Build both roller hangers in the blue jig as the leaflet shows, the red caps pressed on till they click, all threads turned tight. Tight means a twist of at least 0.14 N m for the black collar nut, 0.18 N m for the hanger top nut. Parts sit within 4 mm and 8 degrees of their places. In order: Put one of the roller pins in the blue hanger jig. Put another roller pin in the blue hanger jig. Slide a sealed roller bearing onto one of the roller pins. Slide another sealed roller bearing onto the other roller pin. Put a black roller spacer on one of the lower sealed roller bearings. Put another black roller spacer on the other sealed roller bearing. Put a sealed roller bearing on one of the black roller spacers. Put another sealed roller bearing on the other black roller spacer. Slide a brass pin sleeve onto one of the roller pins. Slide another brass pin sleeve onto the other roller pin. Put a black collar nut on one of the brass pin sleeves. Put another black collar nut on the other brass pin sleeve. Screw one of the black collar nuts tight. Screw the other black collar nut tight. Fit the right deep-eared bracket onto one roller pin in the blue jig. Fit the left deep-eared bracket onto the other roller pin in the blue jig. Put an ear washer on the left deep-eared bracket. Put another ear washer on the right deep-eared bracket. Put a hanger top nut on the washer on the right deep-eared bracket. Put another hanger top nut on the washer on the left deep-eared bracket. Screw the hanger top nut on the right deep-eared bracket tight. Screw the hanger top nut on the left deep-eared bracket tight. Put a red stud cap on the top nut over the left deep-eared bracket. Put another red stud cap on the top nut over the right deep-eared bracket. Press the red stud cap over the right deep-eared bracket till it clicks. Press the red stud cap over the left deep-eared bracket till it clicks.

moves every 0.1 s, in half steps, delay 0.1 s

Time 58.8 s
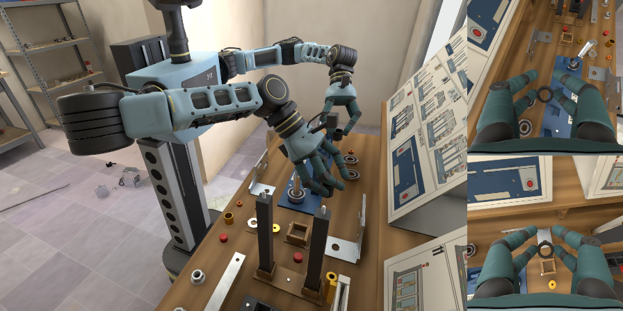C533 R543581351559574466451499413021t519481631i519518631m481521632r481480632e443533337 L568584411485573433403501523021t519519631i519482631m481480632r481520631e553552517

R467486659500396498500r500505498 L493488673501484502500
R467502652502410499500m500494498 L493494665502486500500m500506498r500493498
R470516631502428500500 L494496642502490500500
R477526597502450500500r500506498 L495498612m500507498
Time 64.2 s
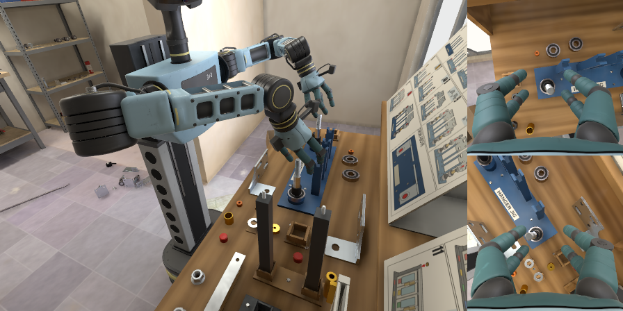C533 R536589379540589520550497413054t519464631i519535631m481535631r481465631e444534337 L571590454540587470441499419055t519536631i519465631m481465631r481535631e541552546

R591474451462432540500 L527474455504362526500e557460341
R587486452464442533500 L527480455500362527500e538468353
R576492456468452523500 L529488455494364525500e521466373
R562496463474466515500 L530492458488364524500e507458391
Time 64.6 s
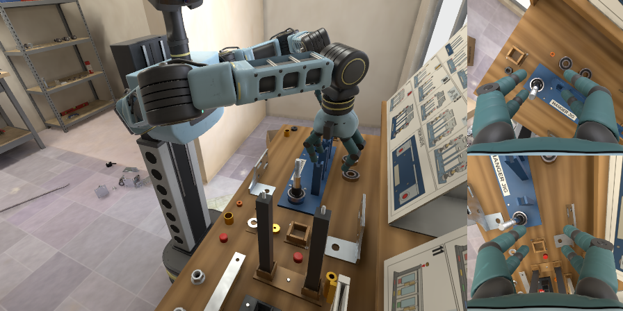C533 R552583369507599511581501442054t519464631i519535631m481535631r481465631e469530350 L577585447533594508525499403055t519536631i519465631m481465631r481535631e551545521

R546496470480476508500 L532496458485364521500e501472406
R530498478487486505500 L534502459480364516500e500488422
L536510459475364513500
L536522461474364506500
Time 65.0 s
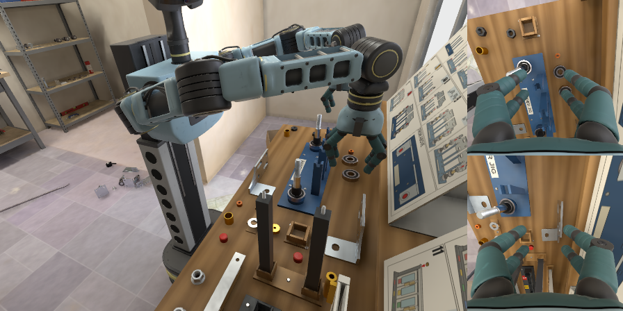C533 R559582364500600502589501454054t519464631i519535631m481535631r481465631e482532361 L582585440510598517585500448055t519536631i519465631m481465631r481535631e552540505

L533534463471364501500
L531560464474378498500
L531592464478402497500
L528620469486434497500
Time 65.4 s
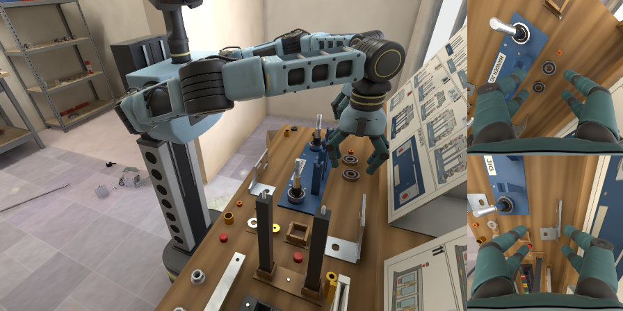C533 R560582364500600500589501454054t519464631i519535631m481535631r481465631e483533363 L588592434500600505598499518055t519536631i519465631m481465631r481535631e553543499

L519638478
L509632488497486497500
L503608495
L498574500
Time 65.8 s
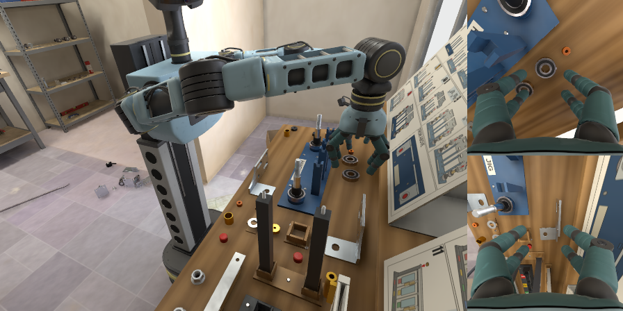C533 R560583364500600500589501454054t519464631i519535631m481535631r481465631e483533362 L591613430500600501592500539055t519536631i519465631m481465631r481535631e553553496

L498540501
hold
L498506501
hold
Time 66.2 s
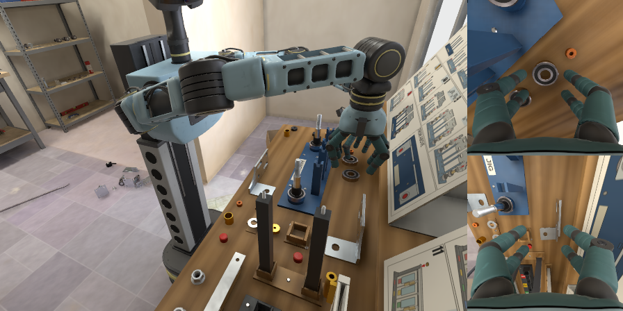C533 R560582364500600500589500454054t519464631i519535631m481535631r481465631e483533362 L591620430500600501592500539055t519536631i519465631m481465631r481535631e554557496

hold
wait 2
L497510503498500500500t500497500i500504500m500504500r500496500
L497522505498498501500t500493499i500510499m500510499r500490499
L497534505t500497500i500504500m500504500r500496500
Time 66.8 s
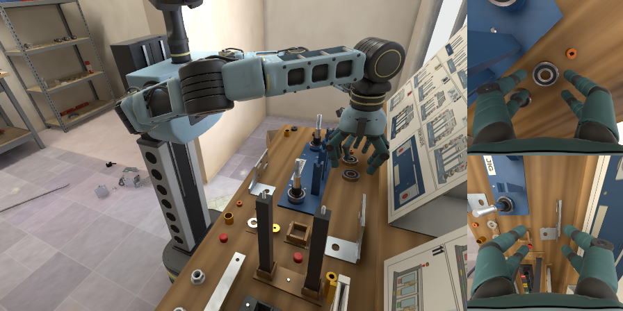C533 R560583364500600500589501454054t519464631i519535631m481535631r481465631e483533362 L591620430500600500592499539054t519535631i519465631m481465631r481535631e554557496

L497540503t500501500i500498500m500498500r500502500
L498536501
L498528501
L498516501
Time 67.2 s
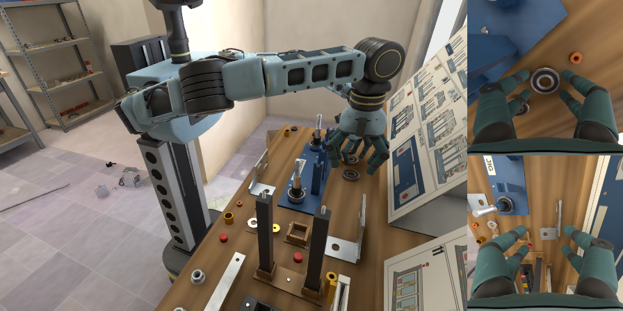C533 R560583364500600500589500454054t519464631i519535631m481535631r481465631e483533362 L591626430500600500592501540047t519532631i519469631m481469631r481531631e553560496

hold
hold
hold
hold
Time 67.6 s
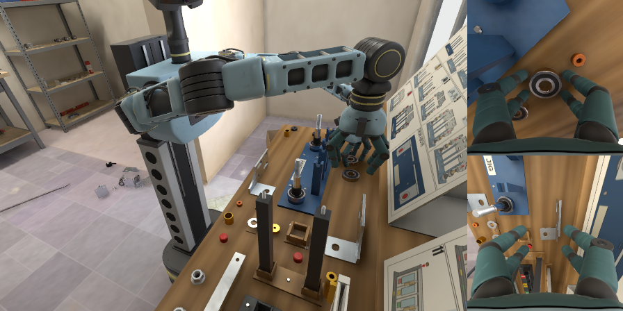C533 R560583364500600500589500454054t519464631i519535631m481535631r481465631e483533362 L591629430500600500592501540051t519533631i519467631m481466631r481534631e553561496

Lt500490500i500510500m500510500r500489500
Lt500493499i500511499m500511499r500489499
Lt500496500i500504500m500503500r500497500
Lt500498500i500501500m500501500r500499500
Lt500487497i500518495m500518495r500481495
Lt500476491i500534485m500534486r500465485
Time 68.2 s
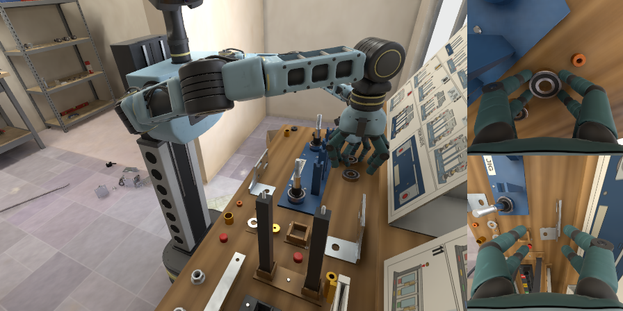C533 R560583364500600500589501454054t519464631i519535631m481535631r481465631e483533362 L591629430500600500592501540039t519527631i519473631m481472631r481528631e553561496

Li500534485m500534485r500466485
Lt500483495i500527490m500527490r500473490
L498486501t499486495i500525491m500525491r500476491
L498462501t499487496i500524492m500524492r500477492
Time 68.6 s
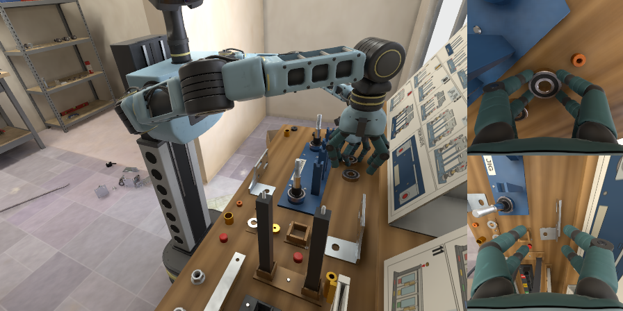C533 R560583364500600500589501454054t519464631i519535631m481535631r481465631e483533362 L591629430500600500592501540032t519523630i519475630m481475630r481524630e553561496

L496430499t499487496i500523492m500523492r500478492
L490396498t499488497i500522493m500522493r500479493
L472370487t499487496i500523492m500523492r500478492
L446356475t499485495i500526490m500526490r500475491
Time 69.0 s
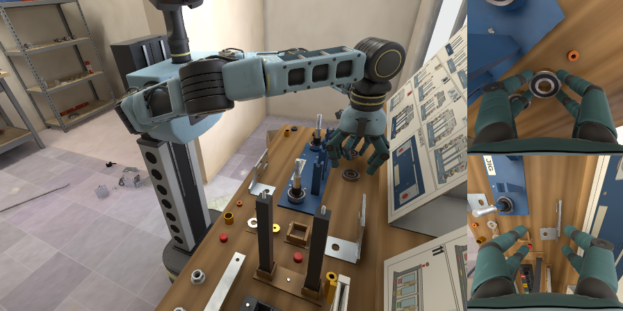C533 R560583364500600500589501454054t519464631i519535631m481535631r481465631e483533362 L591620430500600499592500540033t519524630i519475631m481474630r481525630e554557497

L416362462500510500500t500483494i500529489m500529489r500472489
L389376448500526500500t500482494i500530488m500530488r500471488
L368398439502546500500i500529488
L356416432502564500500t499483494m500529488
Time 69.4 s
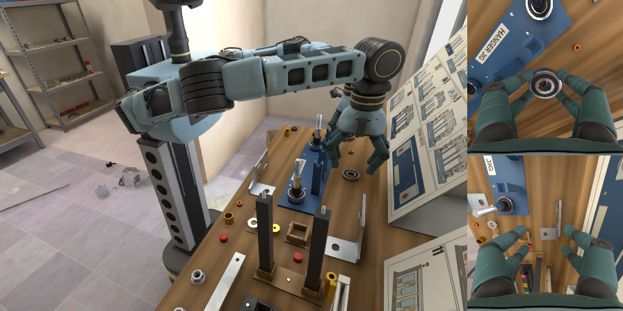C533 R560583364500600500589501454054t519464631i519535631m481535631r481465631e483533362 L582600426500600499593500537032t519524630i519475631m481475630r481525630e553548497

L352430431502572500500m500528489r500472489
L355440434502570500500
L374450442502558500500
L399462456500542500500i500528489
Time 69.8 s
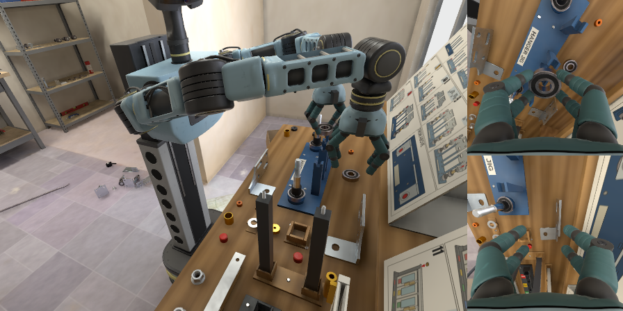C533 R560583364500600500589501454054t519464631i519535631m481535631r481465631e483533363 L557586414501600500600499500032t519524630i519475631m481475630r481525630e551542490

L431474472500526500500
L462486485
L483492494500506502500
hold
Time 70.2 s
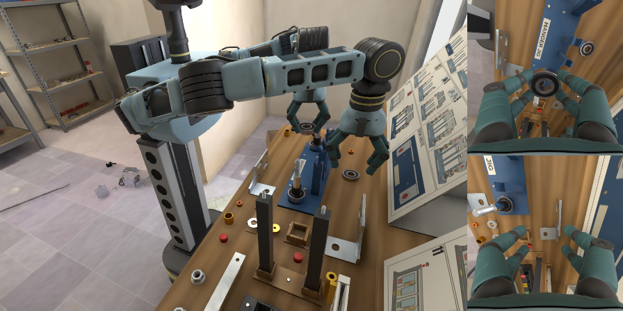C533 R559583364500600500589501454054t519464631i519535631m481535631r481465631e483533363 L545581408501600500598499482032t519524630i519475631m481475630r481525630e548539483

hold
hold
B500503500
B500513500
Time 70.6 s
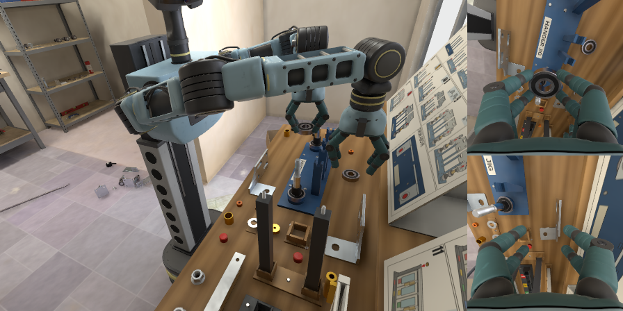C533 R560583364500600500589501454054t519464631i519535631m481535631r481465631e483533362 L544580408500600500598500480032t519524630i519475631m481475630r481525630e548539483

B501527501
R502498511498500500500 B501540502
B501550502
B501556502
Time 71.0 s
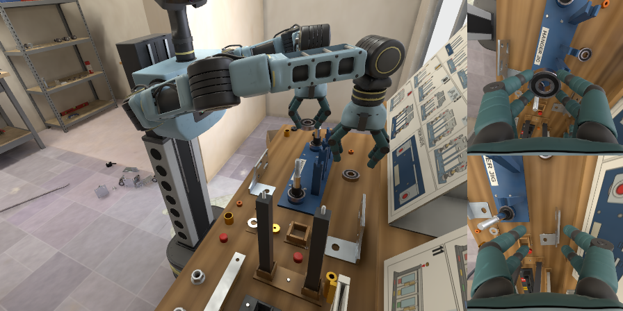C533 R564583372500600501589500454054t519464631i519535631m481535631r481465631e488533372 L548580416500600501598500481032t519524630i519475631m481475630r481525630e553539493

B501558502
B501557502
B501552502
B500543502
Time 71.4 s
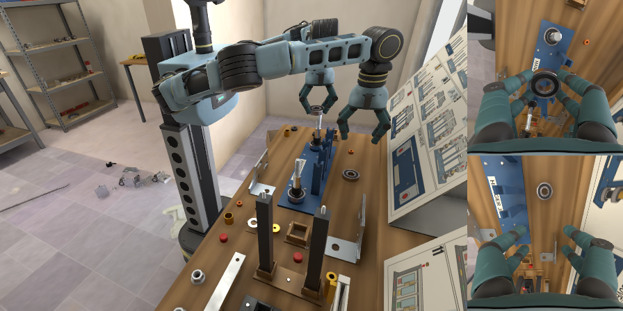C533 R576583393500600500589500455054t519464631i519535631m481535631r481465631e500533394 L560581437500600500598500481032t519524630i519475631m481475630r481525630e565539515

B500532501
B500519501
Lt499484495i501528489m501528489r501473489
hold
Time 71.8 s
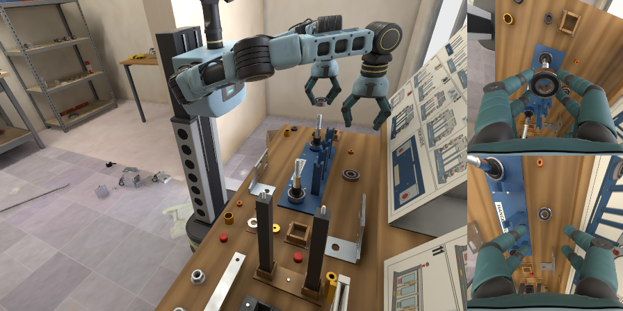C533 R585582411500600500589500455054t519464631i519535631m481535631r481465631e508533407 L568580455500600500598500482032t519524630i519475631m481475630r481525630e571539529

hold
hold
hold
hold
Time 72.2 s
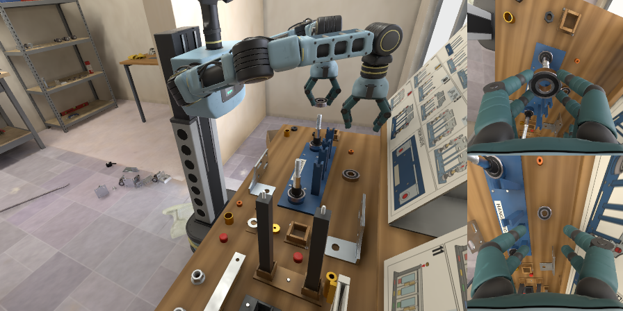C533 R584583409500600500589500455054t519464631i519535631m481535631r481465631e508533407 L568581453500600500598500482032t519524630i519475631m481475630r481525630e571539529

hold
Li501528489m501528489r501473489
Li501528489m501528489r501473489
Li501528489m501528489r501473489
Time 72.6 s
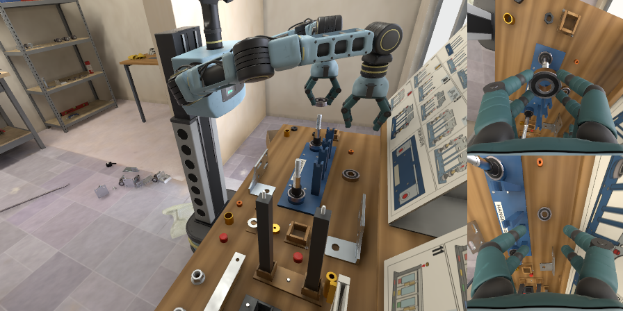C533 R585583410500600500589500455054t519464631i519535631m481535631r481465631e508533407 L568581454500600500598500482032t519524630i519475631m481475630r481525630e571539529

Li501528489m501528489r501473489
Li501528489m501528489r501473489
Li501528489m501528489r501473489
R498500501 Li501528489m501528489r501473489
R493518503 Li501528489m501528489r501473489
R491544504 Li501528489m501528489r501473489
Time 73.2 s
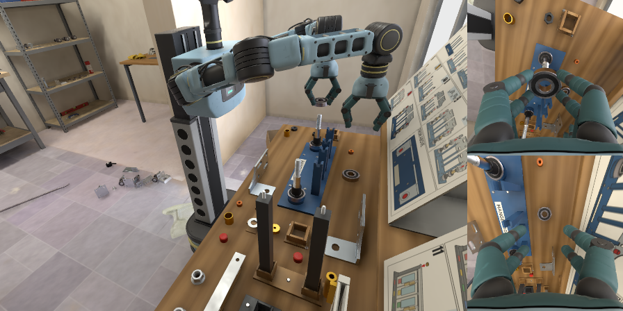C533 R585583410500600500589500455054t519464631i519535631m481535631r481465631e508533407 L568581454500600500598500482032t519524630i519475631m481475630r481525630e571539529

R485584505 Li501528489m501528489r501473489
R481620504 Li502528489m502528489r502473489
R483642502 Li502528488m502528488r502473489
R492650498 Li502528488m502528488r502473489
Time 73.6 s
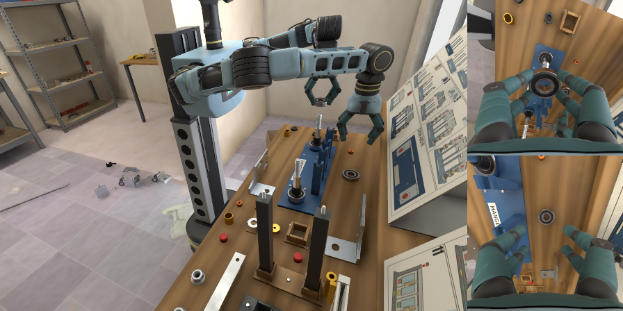C533 R583597410500600500589500455054t519464631i519535631m481535631r481465631e506536404 L568580454500600500598500482032t519524630i519475631m481475630r481525630e571539529

R501630496 Li502528488m502528488r502472489
R509602496 Li502528489m502528489r502472489
R509562496 Li502528489m502528489r502472489
R504532499 Li502528488m502528488r502472489
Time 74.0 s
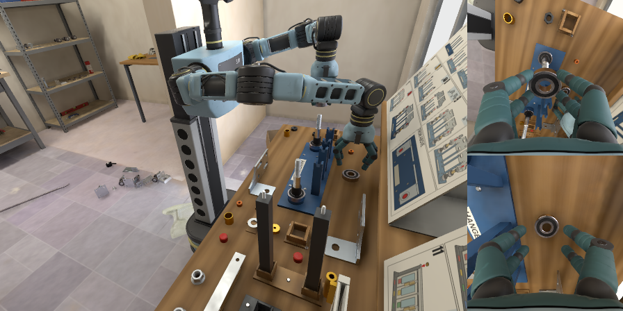C533 R583616409500600500589500455054t519464631i519535631m481535631r481465631e508546402 L568581453500600500598500482032t519524630i519475630m481475630r481525630e571539529

Li502528488m502528488r502472489
Li502528489m502528489r502472489
Li502528488m502528488r502472488
R498498501 Li502528488m502528488r502472488
R498502501 Li502528488m502528488r502472488
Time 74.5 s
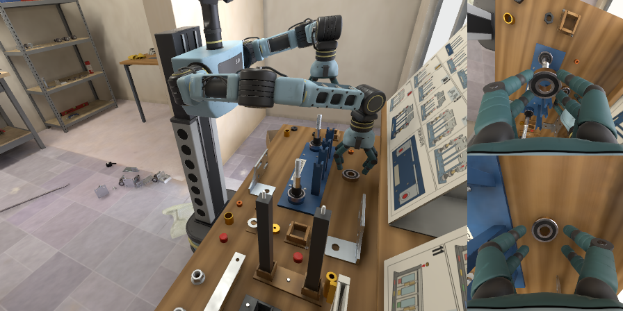C533 R584620409500600500589500455054t519464631i519535631m481535631r481465631e509548402 L568580454500600500598500482032t519524630i519475630m481475630r481525630e571539529

R499514504500502500500 Li502528488m502528488r502472488
R499526506 Li502528488m502528488r502472488
R499536504 Li502528488m502528488r502472488
R499538504e508518510 Li502528488m502528488r502472488
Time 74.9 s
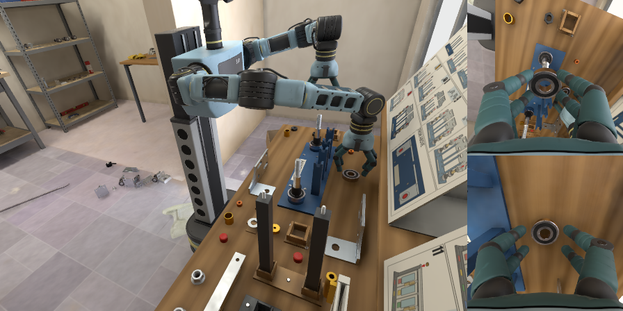C533 R584623409500600500589500455054t519464631i519535631m481535631r481465631e509550403 L568580454500600500598500482032t519524630i519475630m481475630r481525630e571539529

R498532501e510512510 Li502528488m502528488r502472488
R497524503e504510507 Li502528488m502528488r502472488
Li502528488m502528488r502472488
Li502528488m502528488r502472488
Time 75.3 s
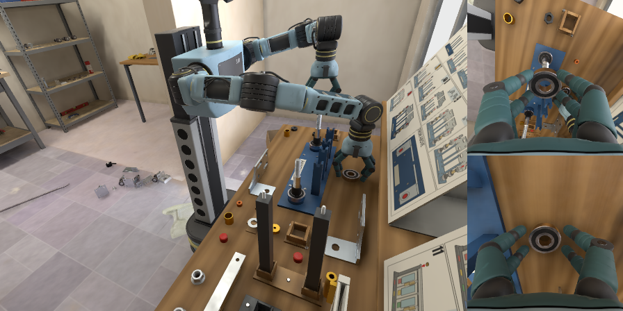C533 R584628410500600500589500455054t519464631i519535631m481535631r481465631e510552404 L568580454500600500598500482032t519524630i519475630m481475630r481525630e571539529

Li502528488m502528488r502472488
Li502528488m502528488r502472488
Li502528488m502528488r502472488
Rt500504500i500496500m500497500r500504500 Li502528488m502528488r502472488
Rt500512500i500488500m500488500r500512500 Li502528488m502528488r502472488
Rt500509500i500492500m500491500r500509500 Li502528488m502528488r502472488
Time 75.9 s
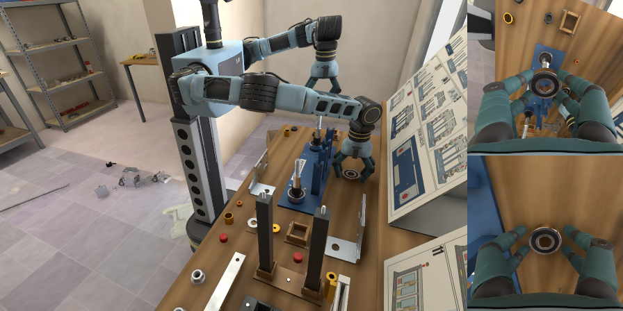C533 R584629410500600500589500454054t519465631i519535631m481535631r481465631e510552404 L568581454500600500598500482032t519524630i519475630m481475630r481525630e571539529

Rt500506499i500489498m500489499r500511498 Li502528488m502528488r502472488
Rt500515495i500476492m500476492r500524492 Li502528488m502528488r502472488
Rt500523491i500465484m500464484r500536484 Li502528488m502528488r502472488
R498496501t500520493i500470487m500468486r500533486 Li502528488m502528488r502472488
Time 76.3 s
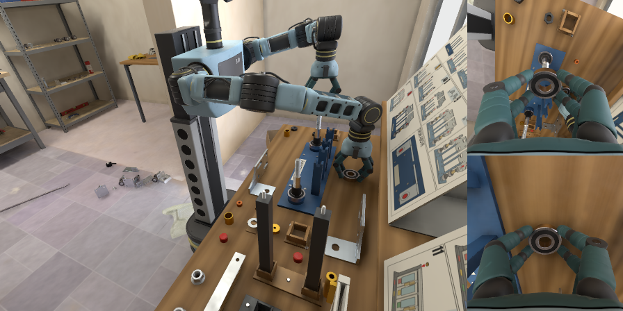C533 R584629410500600500589500454033t519475630i519524630m481526631r481473631e510552404 L568581454500600500598500482032t519524630i519475630m481475630r481525630e571539529

R498478501t500515495i500477491m500474490r500527489 L498504501500498500500i502528488m502529488r502472488
R498454501t499513496i500478492m500475491r500526490 L498512501500496500500i502528488m502529488r502472488
R494420499t499512497i500479493m500476492r500525491 L498520500500494500500i502528488m502528488r502472488
R486388497500502500500m500477492 L498526500498492500500i502528488m502528488r502472488
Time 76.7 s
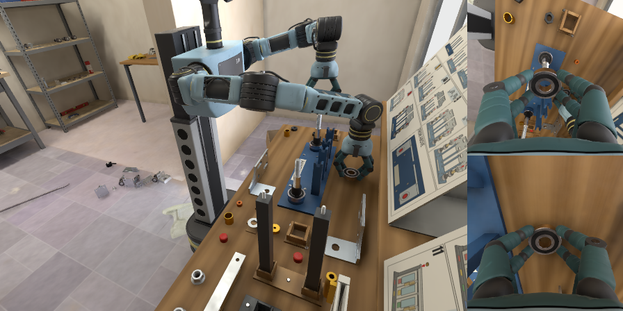C533 R584626409500600500589500454031t519476630i519523630m481525630r481474631e510551403 L568581453500600500598500483032t519524630i519475630m481475630r481525630e572539529

R462368485500506500500t499514496i500476491m500474490r500527490 L498526500498492500500i502528488m502528488r502472488
R435362471500510500500t499516494i500474489m500471488r500530488 L498524500498492500500i502528488m502529488r502472488
R402376453500512500500t499518494i500471488m500469487r500532487e406430435 Li502528488m502529488r502472488
R376396441500514502500i500472488e383438430 Li503528488m502529488r503472488
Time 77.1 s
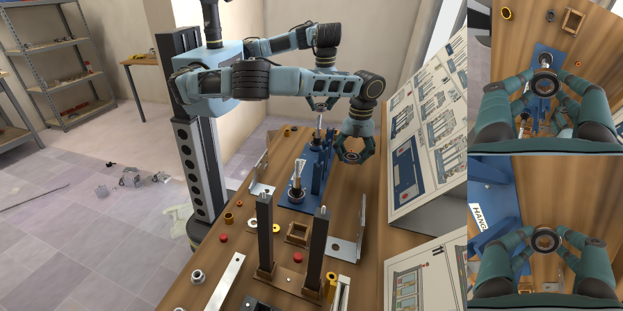C533 R580607407500600500588500452031t519476630i519523630m481525631r481474631e503541398 L568586453500600500599500487032t519524630i519475630m481475630r481525630e572541529

R355420434500516502500t499517494r500531487 Li503528488m503528488r503472488
R346440429500516502500t499516495i500473489r500530488 Li503528488m503528488r503472488
R347454432501514502500 Li503528489m503529488r503472489
R357462434501512502500m500470488 Li503528489m503529488r503472489
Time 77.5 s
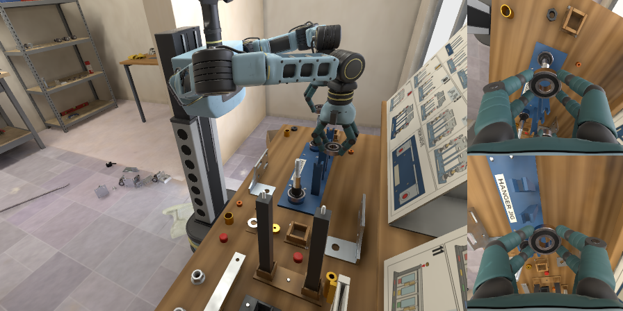C533 R562594399501600499584499446030t519477630i519523630m481525631r481474631e482532386 L568587453500600500599500488032t519524630i519475630m481475630r481525630e572542529

R379470445 L500500502i503528488m503529488r503472488
R407476460499506504500 Li503528488m503528488r503472488
R442484476 Li503528488m503528488r503472488
R470492489 Lt499485496i503528489m503528488r503472489
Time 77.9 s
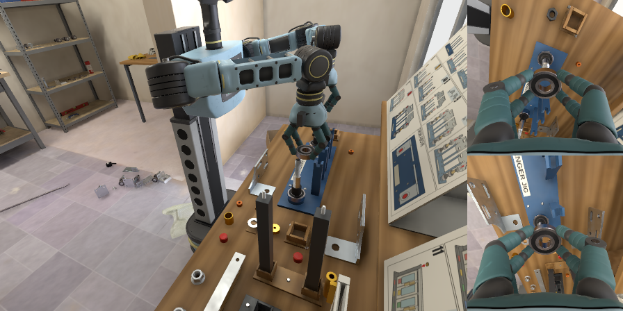C533 R539588388501600500581499441030t519477630i519523630m481525631r481474631e461535380 L568587453500600500599500488032t519524630i519475630m481475630r481525630e572542529

Li503528489m503529488r503472489
Li503528488m503528488r503472488
Li503528489m503528489r503472489
Li503527489m503527488r503473489
